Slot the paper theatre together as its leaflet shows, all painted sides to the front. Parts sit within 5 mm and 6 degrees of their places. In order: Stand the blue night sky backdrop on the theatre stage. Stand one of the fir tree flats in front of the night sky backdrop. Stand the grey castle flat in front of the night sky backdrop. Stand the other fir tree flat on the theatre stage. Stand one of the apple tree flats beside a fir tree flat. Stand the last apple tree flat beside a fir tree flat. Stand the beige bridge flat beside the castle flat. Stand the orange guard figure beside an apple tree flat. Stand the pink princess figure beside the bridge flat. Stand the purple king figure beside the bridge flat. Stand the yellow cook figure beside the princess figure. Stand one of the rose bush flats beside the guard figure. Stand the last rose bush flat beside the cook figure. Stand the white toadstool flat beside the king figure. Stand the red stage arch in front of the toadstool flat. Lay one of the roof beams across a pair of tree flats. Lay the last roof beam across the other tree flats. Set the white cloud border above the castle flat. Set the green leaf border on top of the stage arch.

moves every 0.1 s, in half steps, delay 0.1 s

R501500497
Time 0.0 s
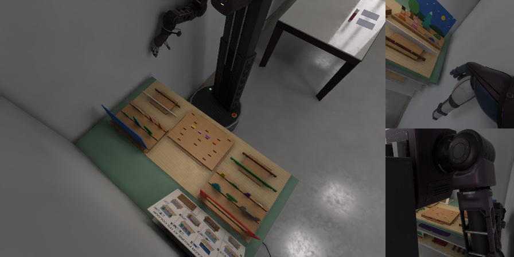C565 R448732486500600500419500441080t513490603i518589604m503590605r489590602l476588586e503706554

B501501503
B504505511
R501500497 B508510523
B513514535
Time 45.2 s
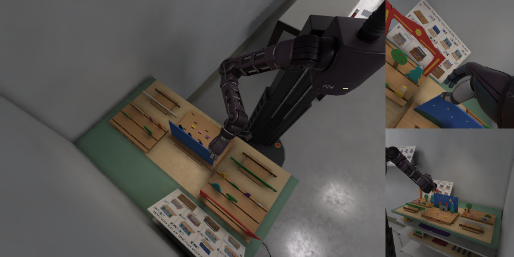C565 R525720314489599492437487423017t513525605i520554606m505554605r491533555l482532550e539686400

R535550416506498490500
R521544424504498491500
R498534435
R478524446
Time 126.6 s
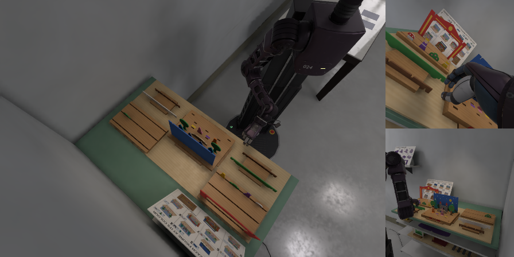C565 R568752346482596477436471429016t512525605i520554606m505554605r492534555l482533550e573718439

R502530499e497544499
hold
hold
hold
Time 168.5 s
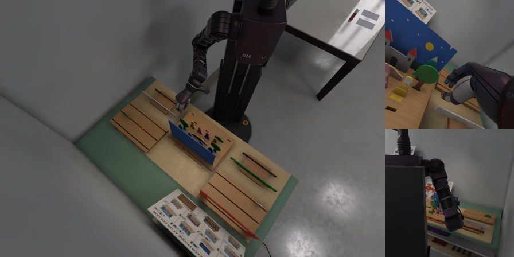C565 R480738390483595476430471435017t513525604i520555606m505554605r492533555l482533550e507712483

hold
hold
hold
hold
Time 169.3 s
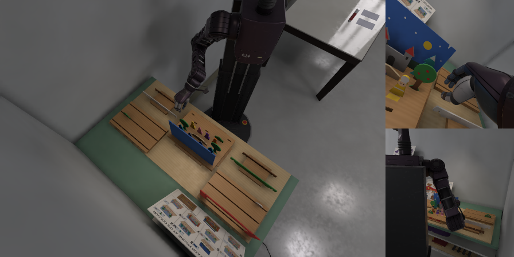C565 R480738389483596476430471435017t513525604i520555606m505554605r492533555l482533550e506712483

R455508502503498498500
R427512505505496497500
R408516508507496496500
R395518509509494495500
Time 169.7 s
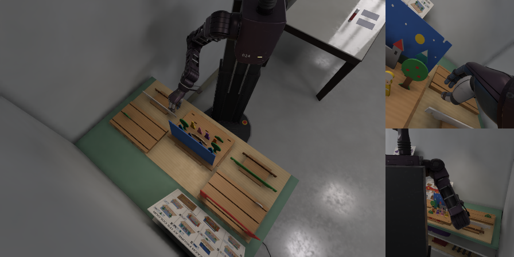C565 R467741391485597479431475432017t513525604i520555606m505554605r492533555l482533550e495707484

R390518509509494495500e411442497
R386516509510496497500e413438492
R386516509510496497500
R386518509509496495500
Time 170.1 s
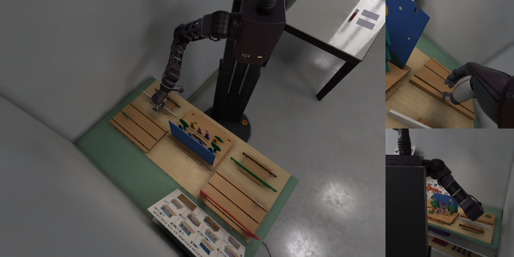C565 R444745393489598485433481428017t513525604i520555606m505554605r492533555l482533550e478695482

R389518510509494495500
R389518510509494495500
R388516508510494497500
R391518506509496495500
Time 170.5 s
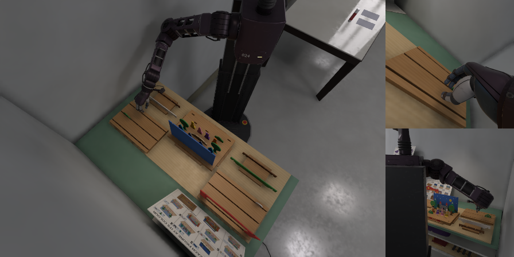C565 R421749395494599490435489425017t513525604i520555606m505554605r492533555l482533550e463682474

R401518503509496495500
R422514500
R452508497504500500500
R471506498
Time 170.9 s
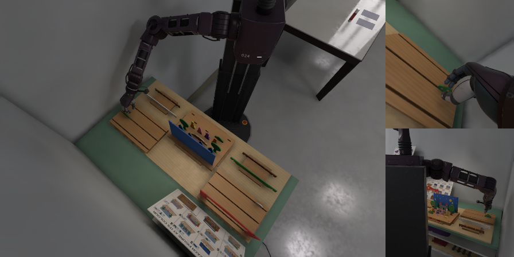C565 R405752396497600494437494423017t513525604i520555606m505554605r492533555l482533550e452669459

R472504500503500501500e486482451
R469504497e494508464
R471508489e509540483
R482510485e514554492
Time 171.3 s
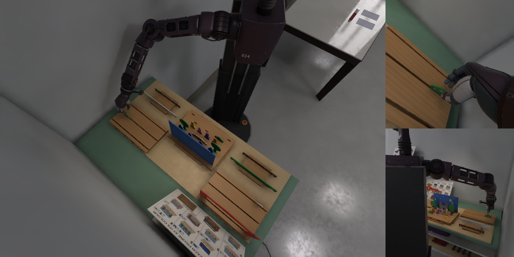C565 R398753395496600495437494423017t513525604i520555606m505554605r492533555l482533550e451669452

R497508490
R502502496
hold
hold
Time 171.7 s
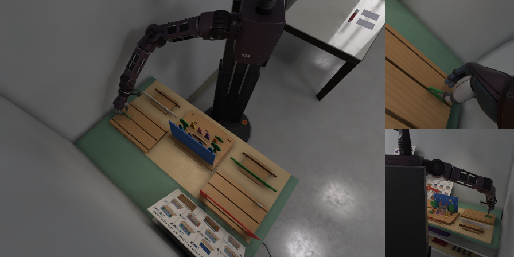C565 R397755394496600496437494423017t513525604i520555606m505554605r492533555l482533550e452673451

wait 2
R506498499
hold
R506496499
hold
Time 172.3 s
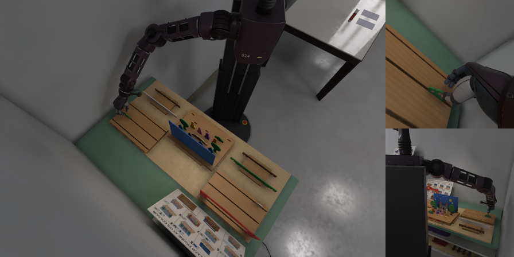C565 R397755394497600496437494423017t513525604i520555606m505554605r492533555l482533550e452673451

R504498500
hold
R504506500
R503522501
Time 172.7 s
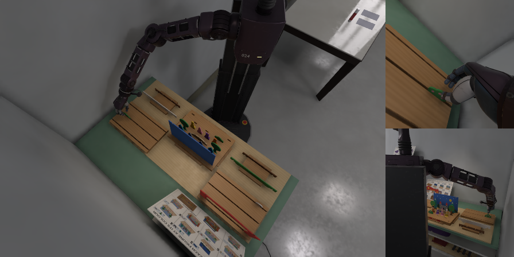C565 R397755394496600496437494423017t513525604i520555606m505554605r492533555l482533550e452673451

R503536501t500504500i500494500m500495500
R504538500
R505528497t500504500i500493499m500495499
Rt500504500i500493499m500494499
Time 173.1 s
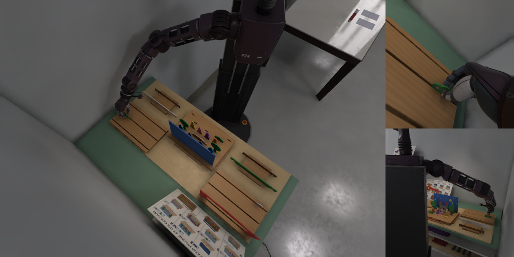C565 R398762394497600496437495423008t513528604i520549606m505549605r492533555l482533550e456682450

R503502498t500504500i500494500m500495500
Rt500504500i500495500m500496500
R503500501502500499500t499500500i500499500
Rt500505498i499497498m500499499
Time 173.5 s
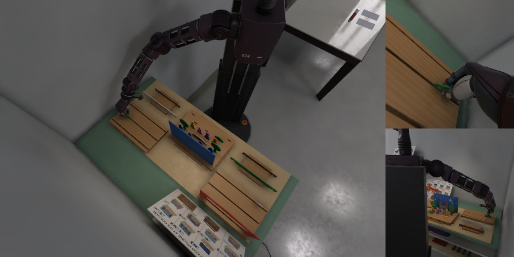C565 R397762394497600496437495423002t513530605i520544606m505545605r492533555l482533550e456683449

Rt501509497i498495498m500497498r500501498l500500498
R504498500t501512495i498494497m499496497r500500497l501500498
Rt501511496
Rt501511496i499493497m499495498r500500498l501500498
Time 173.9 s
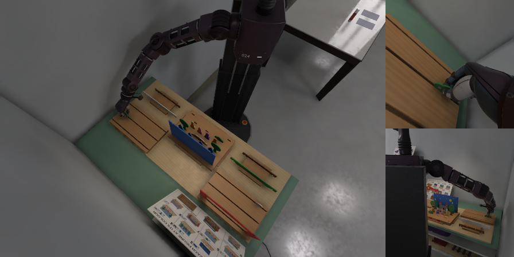C565 R398763394497600496437495423000t513532604i520544605m505545604r492534553l483533548e456683449

Rr500500498
Rr500500498l500500498
hold
Rr500500498l500500498e509516504
Re513524507
hold
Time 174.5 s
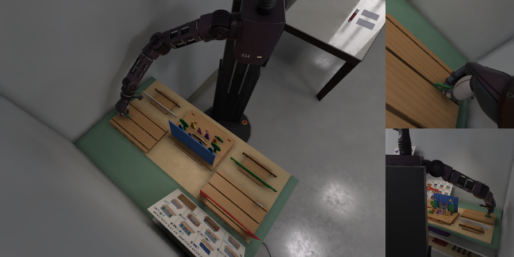C565 R397762394497600496437495423000t513532604i521544605m505544605r492533550l482533545e457685450

Rr500501498l500501499
hold
hold
R503476501e497488511
R505454502499500503500r500501499l500501499
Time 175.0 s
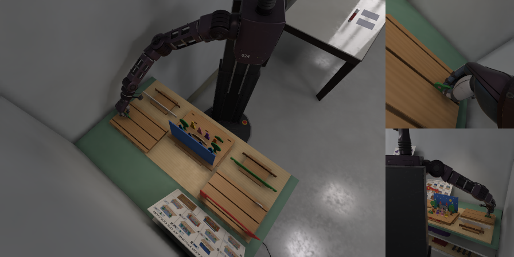C565 R398762394497600496437495423000t513532604i521544605m505544605r492534548l482534544e457685451

R522436502
R553440496e480424546
R586460490497498499500e509478564
R604482489
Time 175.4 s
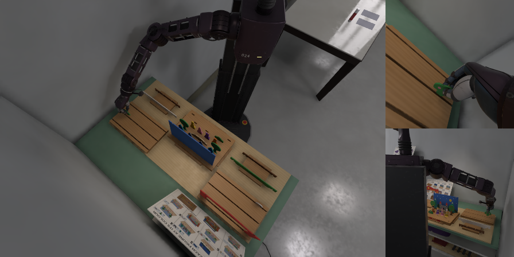C565 R403751393496600496437494422000t513532604i521544605m505544605r492535547l482535543e455674461

R611492493497500502500
R612496492495500503500
R612498492495500503500
R614500491497500502500
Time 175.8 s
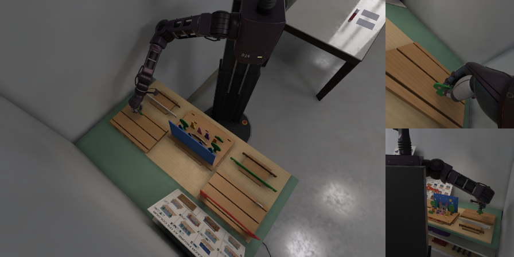C565 R425750392494600493438491422000t513532604i521544605m505544605r492535547l482535543e466687474

R614500491497500502500
R616500490497500502500
R616500490497500502500e557550516
R616500490497500502500e559548510
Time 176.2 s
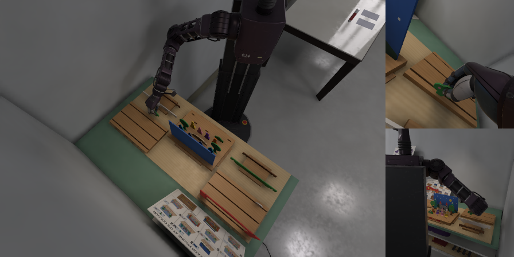C565 R448750390492599491438488423000t513532604i521544605m505544605r492535547l482535543e479699479

R614500491497500502500e562546508
R614500491497500502500
R614500491
R616502490497498502500
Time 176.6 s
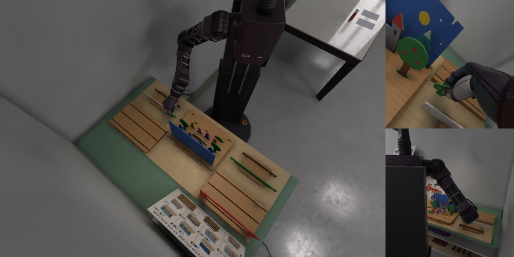C565 R470749389490599488438484424000t513532604i521544605m505545605r492535547l482535543e493708480

R615502488
R612504487497500502500
R599510483497500502500e575530487
R578516479e548520484
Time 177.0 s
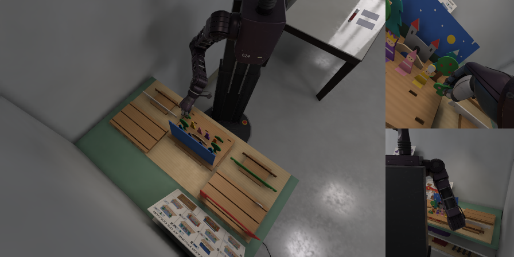C565 R493750387488598486438482424000t513532604i521544605m505545605r492535547l482535543e510716478

R546524483e522512485
R522528490500500500500e511506491
R507520496
hold
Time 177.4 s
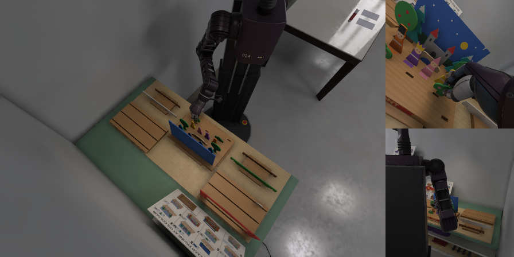C565 R501755384488598485438481424000t513532604i521544605m505545605r492535547l482535543e514718476

hold
hold
Rt502511497i497493497r499501500
hold
R499502498
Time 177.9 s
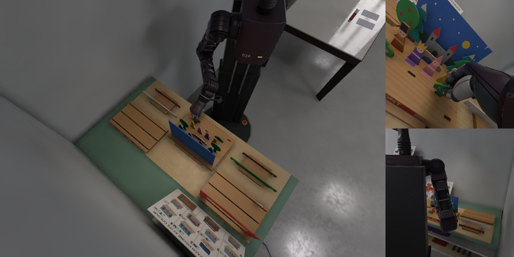C565 R501755384488598485438481424000t513532604i520544605m505544605r491535547l482535543e513718476

R498502497
hold
hold
hold
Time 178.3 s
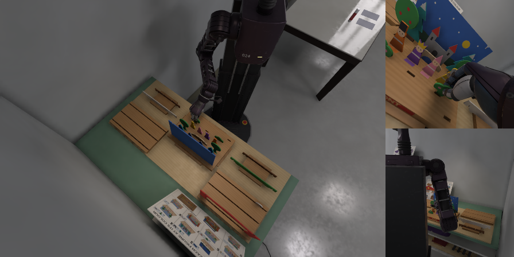C565 R500755384488598485438481424000t512532604i519544605m505544605r491536547l482535543e513718476

R502500499
R501506497
R501510497
R501510497
R501508497498500501500
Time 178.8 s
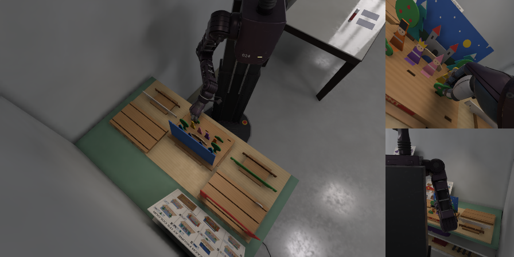C565 R500757383488598485438481424000t512532604i519544605m505544605r491536547l482535543e513718476

R501508497496500505500
R500508496495502507500
R502506495493502508500e508500502
R502506495493502508500e499500503
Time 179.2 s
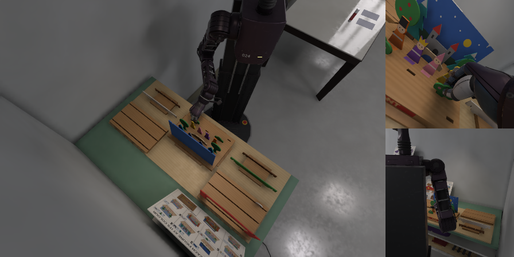C565 R500758383484597482438476425000t512532604i519544605m505544605r491536547l482535543e515718476

R501508497493502508500e494498501
R501510497494502506500e494498501
R501510497
R501508497
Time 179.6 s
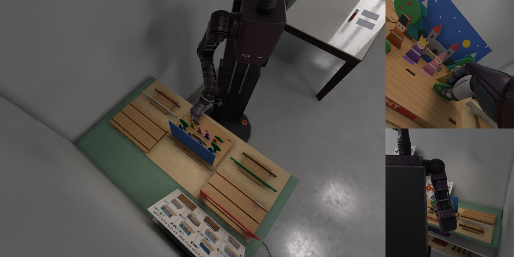C565 R500760382480596478439471427000t512532604i519544605m505545605r491536547l482535543e514718476

hold
Rt501511496i499493498m500494497
hold
hold
R502500499t501509497i499494497m500495497
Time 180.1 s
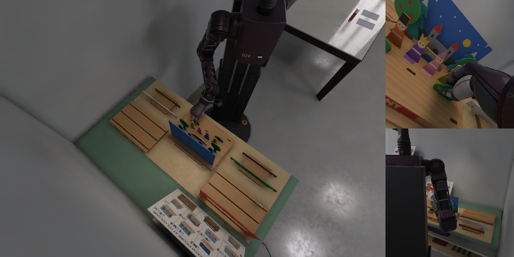C565 R500760382480596478439471427000t512532604i520544606m505545605r491536547l482535543e514718476

R502498499t500504499i499498499m500498499
R503498501t500499500i500501500m500501500
R504498500t500497500i500503500m500503500
R504496500t500495500i500505500m500505500
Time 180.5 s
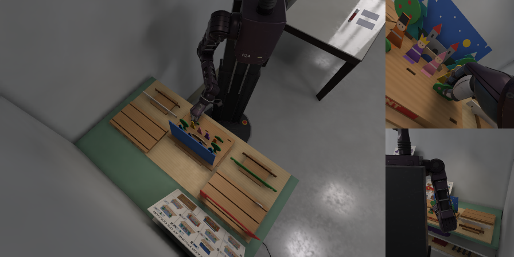C565 R500760383480596478439471427001t512532604i520545606m505546605r491536547l482535543e514718477

R504492500t500494500i500508500m500506500r500500501l500500501
R503478501t500497500i500505500m500504500r500498505l500499505
R503462501r500499504
R506448503l500499502
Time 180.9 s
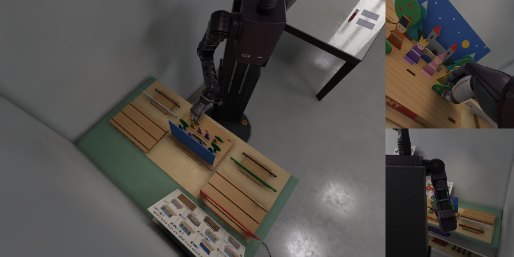C565 R500757383480596478439471427013t512526604i520552606m505552605r491534550l482534546e514717477

R512444509t500498500i500502500m500502500r500500502l500500501
R514454513l501500501
R511470512m500502500
R508486507r500500502l500500501
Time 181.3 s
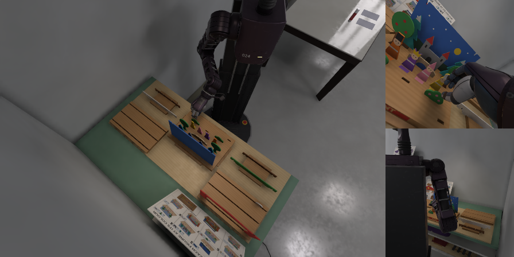C565 R502747385480596478439471427016t512525604i520554606m505553605r491534553l482533548e515716480

Rl500500501
Rl500500501
Rr500500501
hold
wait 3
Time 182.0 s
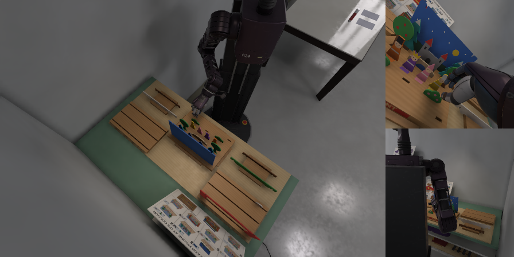C565 R503746386480596478439471427017t512524604i520554606m505554605r491534555l482533549e515716480

R503500498
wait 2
R501500497
hold
R501496497e492496498
R502484499e493484499
R502466499e497468499
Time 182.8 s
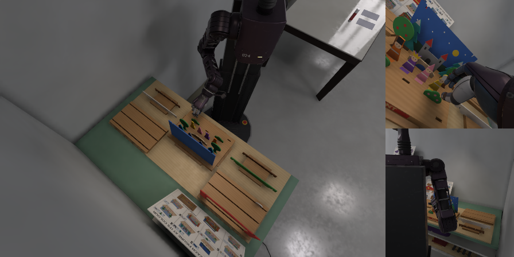C565 R503744386480596478439470427017t512524604i520554606m505554605r491534555l482533549e515715480

R502452499e500458500
R503446498e499456498
R503450498e499456498
R501456497e500456500
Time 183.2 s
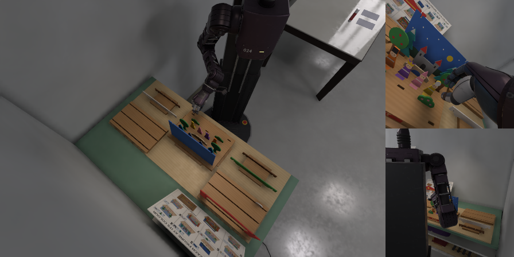C565 R503734386480596478439471427017t512524604i520554606m505554605r491534555l482533549e515706479

R501456497e500456500
R502460499e500456500
R503468498e500456500
Re500472500
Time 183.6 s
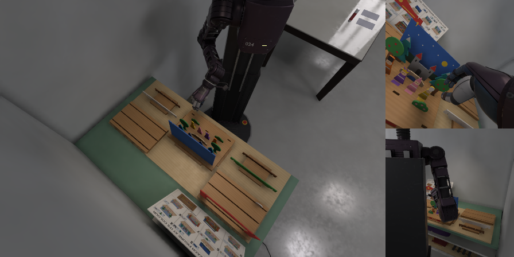C565 R503727386480596478439471427017t512524604i520554606m505554605r491534555l482533549e515698480

hold
hold
hold
hold
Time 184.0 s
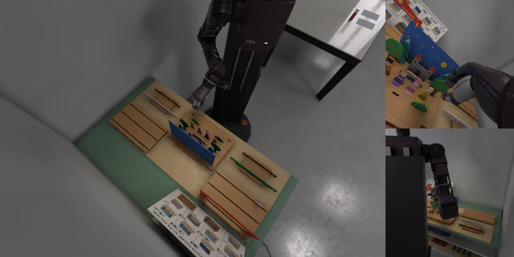C565 R503726386480596478439471427017t512524604i520554606m505554605r491534555l482533549e515696480

B500501500
B502506498
B505514496
R505500497501500502500 B509524493
B512533490
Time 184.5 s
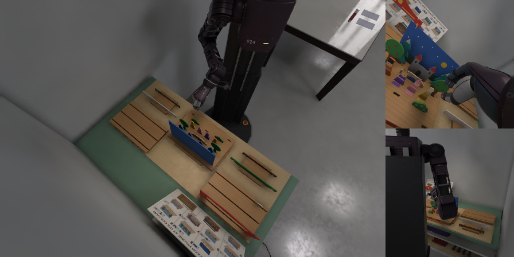C565 R505726385480596478438471427017t512524604i520554606m505554605r491534555l482533549e521696477

B515542487
B518549485
B520554483
B522560481
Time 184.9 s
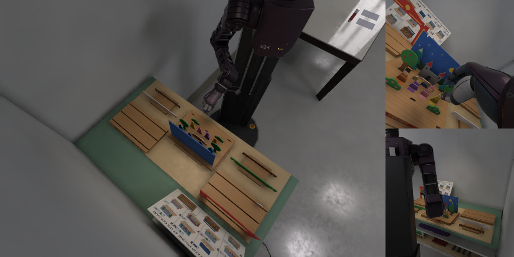C565 R521726378478595480435470430017t512524604i520554606m505554605r491534555l482533549e541696469

B523563480
B523565480
B524566480
B523564481
